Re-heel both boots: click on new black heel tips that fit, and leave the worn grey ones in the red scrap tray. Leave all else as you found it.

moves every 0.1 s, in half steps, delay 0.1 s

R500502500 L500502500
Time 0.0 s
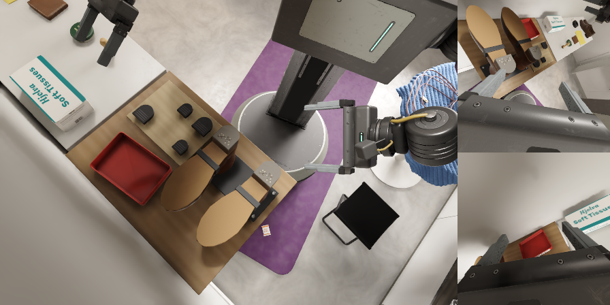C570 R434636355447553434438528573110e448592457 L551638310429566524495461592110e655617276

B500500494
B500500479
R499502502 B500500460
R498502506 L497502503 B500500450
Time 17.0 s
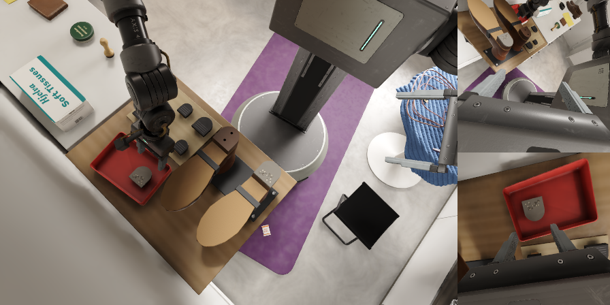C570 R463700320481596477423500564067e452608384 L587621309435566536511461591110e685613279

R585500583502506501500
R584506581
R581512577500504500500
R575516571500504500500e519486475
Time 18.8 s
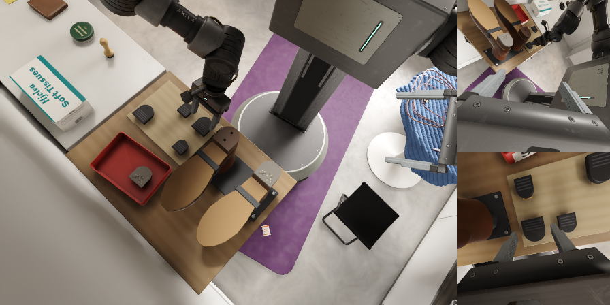C570 R495706350480596478426500567071e459610374 L587621309435566536511461591110e685613279

R497540497
R497534497
R497524497
hold
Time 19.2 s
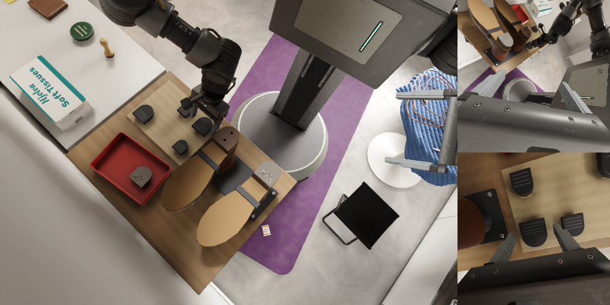C570 R494713349481596479426500567077e457616374 L587621309435567536511461591110e685613279

R498506499
hold
R500502500500500500464
hold
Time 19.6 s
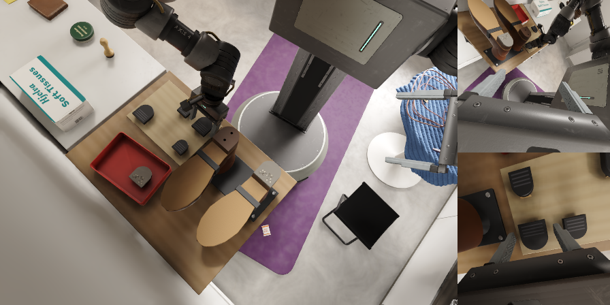C570 R494714348481596478426500567077e457617374 L587621309435566536511461591110e685613279

hold
hold
hold
hold
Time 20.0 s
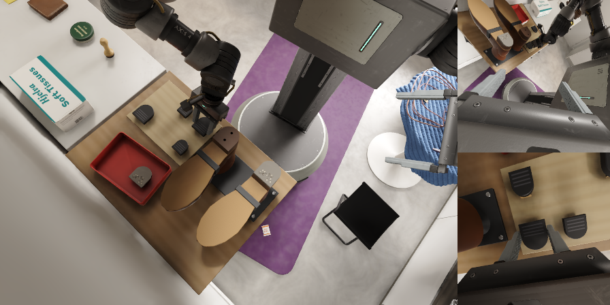C570 R494714348481596479426500567051e457617374 L587621309435566536511461591110e685613279

hold
hold
R500488500
R500470500
R500448500
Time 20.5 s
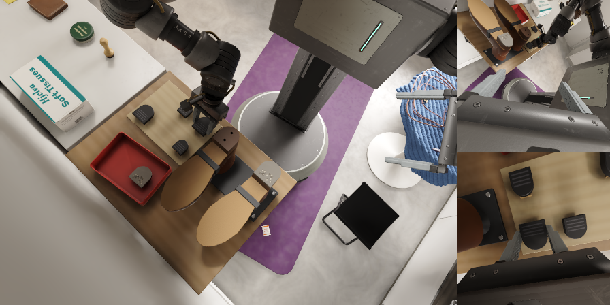C570 R494712348481596478426500567050e457614374 L587621309435566536511461591110e685613279

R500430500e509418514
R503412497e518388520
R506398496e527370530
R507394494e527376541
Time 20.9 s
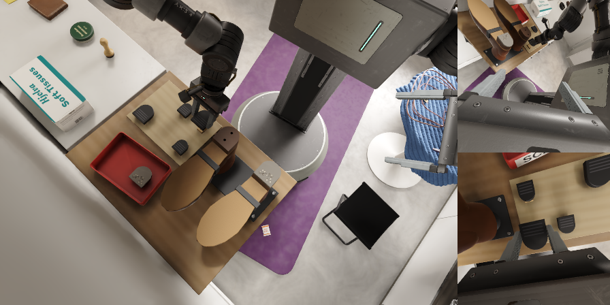C570 R494697348481596478426500567050e460595378 L587621309435566536511461591110e685614279

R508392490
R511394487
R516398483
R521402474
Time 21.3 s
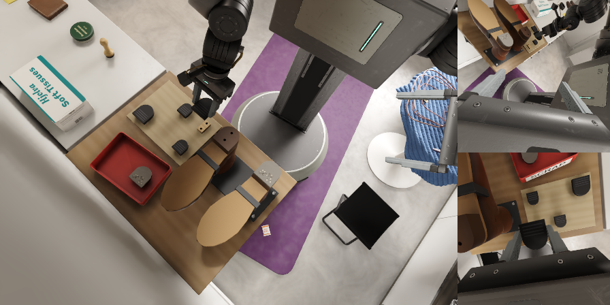C570 R496677346481596478426500567050e463581385 L587621309435566536511461591110e685613279

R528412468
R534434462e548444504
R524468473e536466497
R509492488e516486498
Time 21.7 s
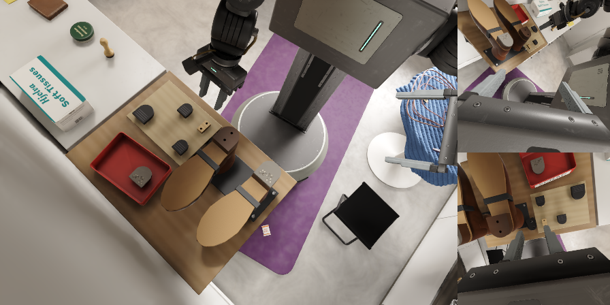C570 R501659340481596478426500567041e471568388 L587621309435566536511461591110e685613279

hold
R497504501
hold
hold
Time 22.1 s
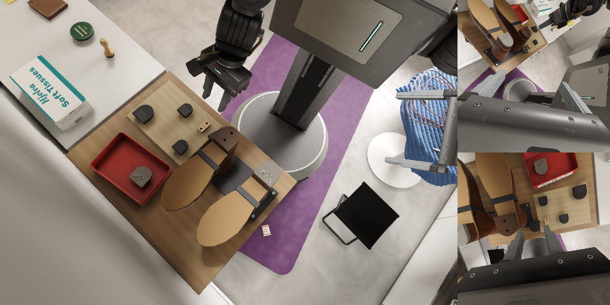C570 R502658339481596479426500567041e472567388 L587621309435567536511461591110e685613279

R495518507500500500503
R488536515499500502515
R487560523497502503500
R490576526496504505520
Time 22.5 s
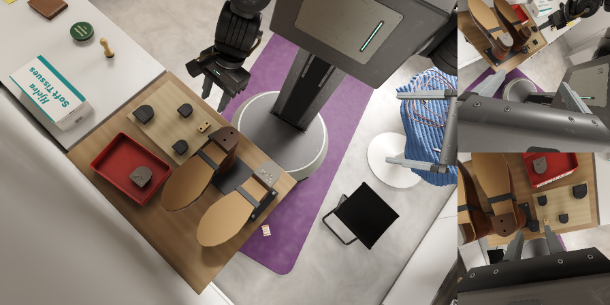C570 R501662341480595478426500567055e470571386 L587621309435566536511461591110e685613279

R500592528493506508500
R510598523492508510500e537540422
R524596516491508512500e574532400
R532596513490508513500e627514387
